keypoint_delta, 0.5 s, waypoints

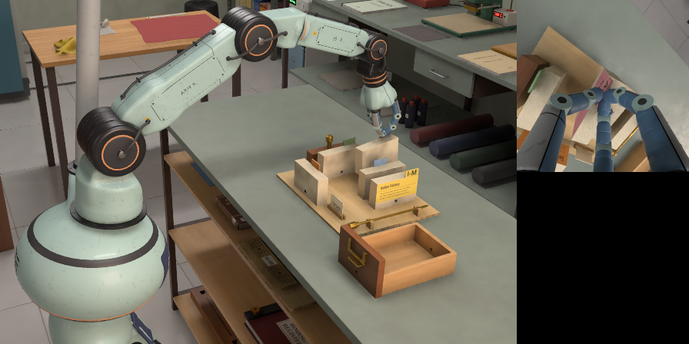R 336 748 1659, 25 96 12, 55 -4 -83, 0, tips 0 -8 146, 5 5 144, -5 5 145. Base. Camera 898, 0 47 89, 100 0 0

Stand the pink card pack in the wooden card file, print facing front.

R497411461468504521511502481t500525482i473482475m527483475 B500500500
